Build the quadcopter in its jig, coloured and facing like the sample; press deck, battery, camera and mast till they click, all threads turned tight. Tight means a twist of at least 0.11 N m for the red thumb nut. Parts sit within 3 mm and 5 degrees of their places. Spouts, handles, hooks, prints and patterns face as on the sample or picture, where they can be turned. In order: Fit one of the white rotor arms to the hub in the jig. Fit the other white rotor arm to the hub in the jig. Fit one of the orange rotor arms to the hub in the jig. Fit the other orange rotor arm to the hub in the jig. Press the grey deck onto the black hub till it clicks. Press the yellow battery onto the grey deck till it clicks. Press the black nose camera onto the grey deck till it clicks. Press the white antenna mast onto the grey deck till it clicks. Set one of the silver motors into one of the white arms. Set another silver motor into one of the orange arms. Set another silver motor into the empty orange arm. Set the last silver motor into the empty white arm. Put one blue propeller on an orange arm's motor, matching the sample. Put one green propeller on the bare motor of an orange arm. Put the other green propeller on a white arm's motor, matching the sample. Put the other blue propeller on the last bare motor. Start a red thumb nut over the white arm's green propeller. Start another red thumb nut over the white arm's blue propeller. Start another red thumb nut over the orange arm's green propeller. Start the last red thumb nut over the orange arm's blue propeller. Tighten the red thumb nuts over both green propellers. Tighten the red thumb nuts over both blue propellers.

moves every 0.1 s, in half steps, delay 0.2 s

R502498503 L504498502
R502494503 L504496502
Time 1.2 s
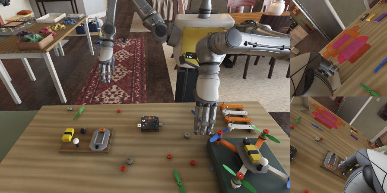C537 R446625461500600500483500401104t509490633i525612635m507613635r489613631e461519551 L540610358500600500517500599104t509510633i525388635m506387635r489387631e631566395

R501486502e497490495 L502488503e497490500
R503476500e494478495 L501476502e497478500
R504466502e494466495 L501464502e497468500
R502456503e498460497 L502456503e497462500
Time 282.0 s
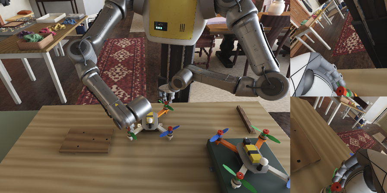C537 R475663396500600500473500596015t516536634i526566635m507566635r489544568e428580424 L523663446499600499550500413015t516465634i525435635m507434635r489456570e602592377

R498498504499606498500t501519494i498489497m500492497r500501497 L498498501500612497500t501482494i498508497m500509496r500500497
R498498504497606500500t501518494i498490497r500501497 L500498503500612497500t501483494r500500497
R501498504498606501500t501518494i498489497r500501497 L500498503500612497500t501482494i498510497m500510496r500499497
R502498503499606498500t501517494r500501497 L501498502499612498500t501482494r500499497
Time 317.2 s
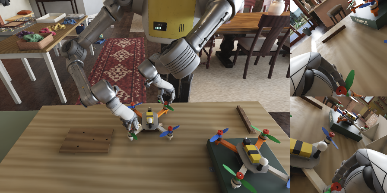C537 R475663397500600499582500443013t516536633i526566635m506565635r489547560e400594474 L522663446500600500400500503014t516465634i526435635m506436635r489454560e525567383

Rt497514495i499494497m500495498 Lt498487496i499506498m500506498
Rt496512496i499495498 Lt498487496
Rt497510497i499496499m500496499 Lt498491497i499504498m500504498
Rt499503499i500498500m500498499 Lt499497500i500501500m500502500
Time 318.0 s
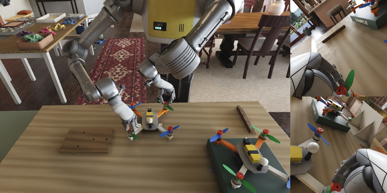C537 R475663397500600499575500434016t516534634i526566635m506566634r489547560e400595475 L522663446500600500400500503016t516466634i526434636m506434636r489454560e525567383

R501500502500496500500t500497500i500503500m500503500 L503500500500496500500t499503500i500497500m500497500
R503498500500482500500t499493500i500507500m500508500r500499503 L503500500500480500500t499507500i499492500m500491500r500501503
R503498500500462500500i500508500m500508501r500497506 L503500500500460500500t499506500i499492500m500490500r500502506
R504498499500438500500i500504501m500504501r500497507 L503498498501436502500t499503500i500495500m500494500r500503507
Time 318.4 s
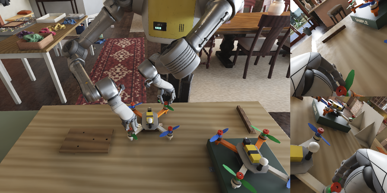C537 R474663397500600500577500436020t516533634i526569635m506568634r489547560e400594474 L522663446500600500400500499020t515468634i526432635m506432635r489454560e527568382

R504498499501418502500i500501500r500498507 L503498498501414502500i500499500m500499500r500502507
R504496499501404502500t500500501 L503500498501400502500i500501500r500501505
R504496499500396500500t500500501m501500500r500500503 L504500499501394502500
R504498499500392500500 L504498502501392502500
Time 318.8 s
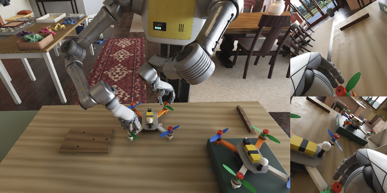C537 R474663396500600499598500481031t515527633i526574635m506574635r489543569e403592462 L522663446499600499414499449032t515473634i526425635m506425635r489457569e544571373

R504498502501392502500r500500501 L504498502501390502500r500500501
R504496502501392502500 L504500502501390502500
R503496500501394502500 L505500504502390503500
R503496500502394503500 L503498505502392503500
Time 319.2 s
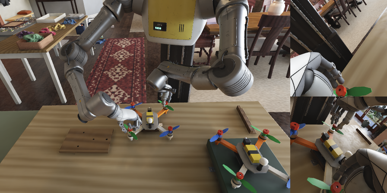C537 R475663396501600499582500557031t515528634i526574635m507574635r489543571e412588443 L522663445500600499478499402031t515473634i525426635m506425635r489457571e575579368

R504498502501394504500 L503498505501394502500e681592590
R502498503501394504500 L505498504500412503500
R500498503501392504500 L504500502498434504500
R500498503500394503500 L500500503500462503500
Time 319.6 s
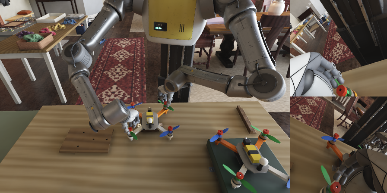C537 R475663396501600499517501598031t515528634i526574635m507574635r489543571e424582427 L523663445501600501553500415031t515473634i525426635m506425635r489457571e611597384

R498498501500398503500 L497500502498486501500
R498498501500414503500 L497498502
R500498500500434503500
R500498503500464503500
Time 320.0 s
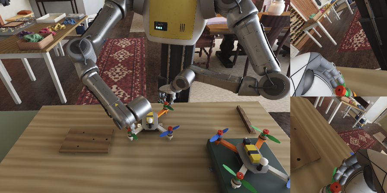C537 R475663396501600500444501583031t515528634i526574635m507574635r489543571e432574418 L523663445500600500572500430031t515473634i525426635m506425635r489457571e618601391

hold
hold
R500498503500500500500
Rt500502500m500498500 Lt500499500i500502500m501502500
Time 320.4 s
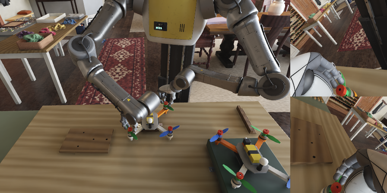C537 R475663396500600500427500568031t515528634i526574635m507574635r489543571e433572417 L523663445500600500571500430031t515473634i525426635m506425635r489457571e618601392

Rt501506500i500496500m500495500 L498500504500502500500t501495500i500505500m501505500
R498500501500502500500i500492500m500495500 L496500508i500505500m500505500
Rt501505500i500494501m500495500 L497498507500502500500t501496500i500505500m500505500
R500498503t501504500i500496500m500495500 Lt501496500i500505500m500505500
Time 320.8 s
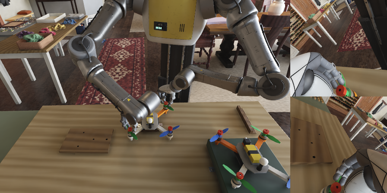C537 R475663396500600500427500569022t515532634i526571635m507570635r489543571e434572417 L523663446500600500571500429023t515469634i525430636m507429635r489457571e617602391

Rt500502500i499500500m500498500 Lm500504500
Rt501509497i499496498m499496498r500500499 L500500503500504500500t500499500i500501500m500501500
R500498503500502500500t501511496i499495498m499495497r500500497 L500500503500518500500t501491497i499504498m500504498r500499499
R500500503500506500500t501510497 L498500501500536500500t501484494i499508497m499507496r500500497
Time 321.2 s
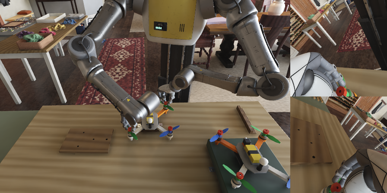C537 R475663396500600500427500569017t516535634i525567635m507568636r489543571e433572417 L523663446500600500570500428017t516467634i526434636m507433636r489457571e617601391

R498500501500528500500t501512497i499495499m500494498r500500497 L498500501500560500500t502481494i499509497m499509496r500500497
R500500500500554500500t501512496i499494498r500500497e489528520 L498500501500580500500t501481494i499510497m499509496r500500497
R498500501500566500500t501513496m500493497r500500497 L498498501499592498500t501482494r500500497e339408413
R498500504499564498500t501515495i499492498m500492497r500501497 L498498501499598498500t501483494i498510497r500500497
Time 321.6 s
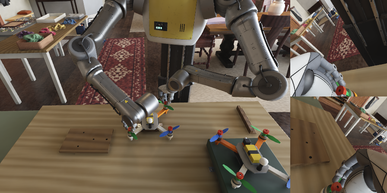C537 R475663396500600500444500583014t516537634i525567635m507567635r489543567e432575419 L523663446498600500534500406013t516464633i526435635m506434634r489457568e598590375

R498498504499540498500t500512496i499494498m500493497r500501497 L500498503500602497500t501483494r500500497e324422469
R501498504t500512496r500501497 L500498503500602497500t501482494r500499497
R502498503500502500500t500514496i499493498r500501497 L500498503500602497500t501482494r500499497
Rt501516495m499492497 L501498502499602498500t501482494r500499497
